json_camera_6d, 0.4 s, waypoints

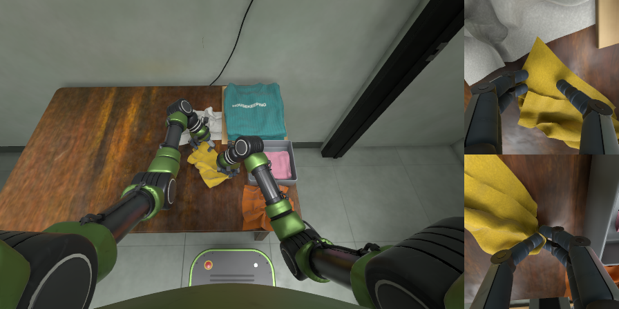R -12 76 891, 2 44 90, 100 -3 -1, 0, tips 0 -7 146, 12 5 147, -12 4 148. L -135 -34 984, -1 49 87, 93 33 -17, 42, tips 0 31 146, 12 -28 146, -12 -28 146. Base. Head 0 60. Camera 859, 0 -50 -87
{"right": {"position": [-0.012, 0.076, 0.891], "rotation": [-0.024, -0.895, 0.445, 1.000, -0.030, -0.006], "gripper": 0.000, "thumb": [0.000, -0.007, 0.146], "index": [0.012, 0.005, 0.147], "middle": [-0.012, 0.004, 0.148]}, "left": {"position": [-0.135, -0.034, 0.984], "rotation": [0.366, -0.810, 0.458, 0.931, 0.326, -0.167], "gripper": 0.042, "thumb": [0.000, 0.031, 0.146], "index": [0.012, -0.028, 0.146], "middle": [-0.012, -0.028, 0.146]}, "base": [0.000, 0.000, 0.000], "head": [-0.001, 1.049]}

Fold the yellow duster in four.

{"right": {"position": [-0.011, 0.078, 0.889], "rotation": [-0.065, -0.901, 0.429, 0.998, -0.058, 0.028], "gripper": 0.000, "thumb": [0.000, 0.006, 0.140], "index": [0.012, -0.005, 0.142], "middle": [-0.012, -0.008, 0.142]}, "left": {"position": [-0.138, -0.027, 0.959], "rotation": [0.415, -0.782, 0.466, 0.910, 0.371, -0.187], "gripper": 0.041, "thumb": [0.000, 0.030, 0.145], "index": [0.012, -0.028, 0.146], "middle": [-0.012, -0.028, 0.147]}, "base": [0.000, 0.000, 0.000], "head": [0.002, 1.049]}
